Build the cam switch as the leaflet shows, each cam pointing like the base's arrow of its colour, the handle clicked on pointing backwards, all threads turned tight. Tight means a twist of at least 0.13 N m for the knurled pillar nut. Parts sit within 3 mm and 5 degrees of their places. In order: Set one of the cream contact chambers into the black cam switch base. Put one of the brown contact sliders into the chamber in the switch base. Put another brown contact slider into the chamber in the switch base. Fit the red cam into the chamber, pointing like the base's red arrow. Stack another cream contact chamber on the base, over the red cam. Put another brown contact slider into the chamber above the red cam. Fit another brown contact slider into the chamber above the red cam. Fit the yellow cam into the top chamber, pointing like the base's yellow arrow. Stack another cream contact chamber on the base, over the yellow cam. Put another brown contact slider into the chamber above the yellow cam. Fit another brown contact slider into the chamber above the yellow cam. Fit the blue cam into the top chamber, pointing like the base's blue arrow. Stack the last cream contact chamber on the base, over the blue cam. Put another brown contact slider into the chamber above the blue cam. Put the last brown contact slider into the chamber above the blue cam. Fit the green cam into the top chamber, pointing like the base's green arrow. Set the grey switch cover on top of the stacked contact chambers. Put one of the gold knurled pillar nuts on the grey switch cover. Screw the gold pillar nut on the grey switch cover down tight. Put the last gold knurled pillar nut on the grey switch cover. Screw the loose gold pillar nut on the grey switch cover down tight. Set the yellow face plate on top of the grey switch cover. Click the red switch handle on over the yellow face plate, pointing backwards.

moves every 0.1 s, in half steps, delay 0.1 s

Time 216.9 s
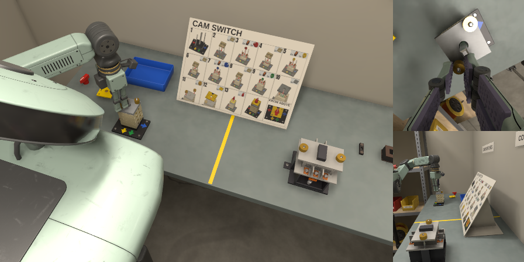C553 R446688415500600500557500418015e375638362

R500500500500626500500e495532515
R500500500500628500500e499500499
R499500501500618500510e500498497
R499500501500574500506
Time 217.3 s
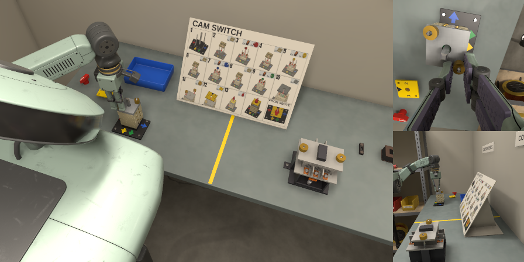C553 R447688415500600500472500404015e374645365

hold
R500500500500502500500
R500500500500496500500
R500500500500494500500
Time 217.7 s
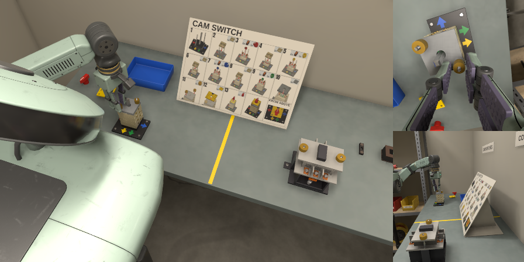C553 R446688415500600500443500418021e373646366

R500500500500486500500
R500500500500446500500
R500500500500402500500
R499500499500380500500e512436468
